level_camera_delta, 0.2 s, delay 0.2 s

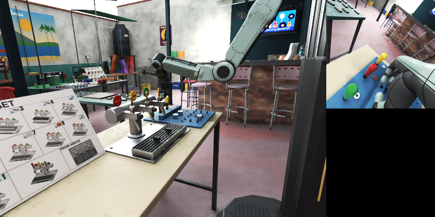R -11 248 1165, -5 100 -4, 32 5 94, 14, tips 22 33 129, 23 79 131, 8 52 90, -13 48 80. Base. Camera 1149, -1 25 97, 100 4 0

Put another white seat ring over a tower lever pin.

R476502488503487500499t500501500i500497500m500500500r500501500 B500500500
